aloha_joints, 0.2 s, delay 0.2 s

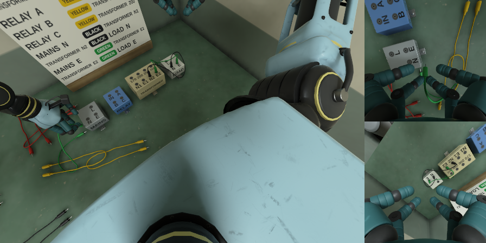R joints 118 65 -100 98 104 -104 -13, 460 -332 330, 0 -1 -100, 68 73 -1, 33, tips 19 -24 109, 19 24 109, -19 17 131, -19 -17 131. L joints 63 40 -65 96 78 -90 34, 492 138 130, -2 -19 -98, -96 27 -3, 32, tips 19 24 109, 19 -24 109, -19 -9 129, -19 8 129. Torso joints 772. Base. Head -40 68. Camera 99 -38 596, 29 -24 -93, -64 -76 0
[1.092, 0.702, -1.139, 1.667, 1.359, -1.572, 0.600, 0.29, 0.019, 0.024, 0.109, 0.019, -0.024, 0.109, -0.019, -0.009, 0.129, -0.019, 0.008, 0.129, 2.064, 1.130, -1.743, 1.715, 1.811, -1.816, -0.231, 0.29, 0.019, -0.024, 0.109, 0.019, 0.024, 0.109, -0.019, 0.017, 0.131, -0.019, -0.017, 0.131, 0.772, 0.000, 0.000, 0.000, -0.700, 1.180]

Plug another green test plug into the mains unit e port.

[1.259, 0.366, -1.438, 1.559, 0.993, -1.691, 0.488, 0.29, 0.019, 0.024, 0.109, 0.019, -0.024, 0.109, -0.019, 0.006, 0.121, -0.019, -0.007, 0.121, 2.065, 1.130, -1.743, 1.713, 1.813, -1.817, -0.231, 0.29, 0.019, -0.024, 0.109, 0.019, 0.024, 0.109, -0.019, 0.017, 0.131, -0.019, -0.016, 0.130, 0.771, 0.000, 0.000, -0.001, -0.700, 1.180]
